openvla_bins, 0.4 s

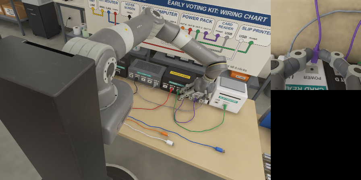R 369 56 1062, -11 65 75, -96 -28 9, 8, tips 0 -16 175, 30 95 176, 0 15 177, -30 95 176. Base. Camera 775, 6 -75 -66

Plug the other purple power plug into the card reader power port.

132 123 134 129 129 130 0 128 128 128 128 128 128 128 128 128 128 128 128 128 128 128
